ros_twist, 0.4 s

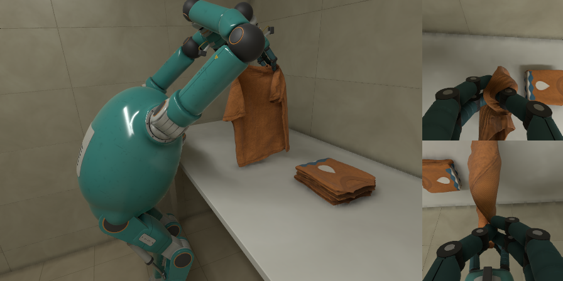R 369 -137 439, 65 -1 -76, 0 100 -1, 0, tips 0 -3 146, 12 6 147, -12 4 147. L 530 -148 413, 57 1 -82, 0 -100 -1, 0, tips 0 6 146, 12 -6 147, -12 -5 147. Base. Camera -102 -993 490, 36 87 -34, 91 -40 -5

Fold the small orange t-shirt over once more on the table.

right_twist: {linear: {x: 0.022, y: 0.034, z: -0.046}, angular: {x: 0.01, y: 0.08, z: 0.00}}
right_gripper: {position: 0.000}
right_thumb: {thumb_x: 0.000, thumb_y: 0.000, thumb_z: 0.000}
right_index: {index_x: 0.000, index_y: 0.000, index_z: 0.000}
right_middle: {middle_x: 0.000, middle_y: 0.000, middle_z: 0.000}
left_twist: {linear: {x: 0.022, y: 0.029, z: -0.044}, angular: {x: 0.01, y: 0.08, z: 0.00}}
left_gripper: {position: 0.000}
left_thumb: {thumb_x: 0.000, thumb_y: 0.000, thumb_z: 0.000}
left_index: {index_x: 0.000, index_y: 0.000, index_z: 0.000}
left_middle: {middle_x: 0.000, middle_y: 0.000, middle_z: 0.000}
cmd_vel: {linear: {x: 0.000, y: 0.000}, angular: {z: 0.000}}
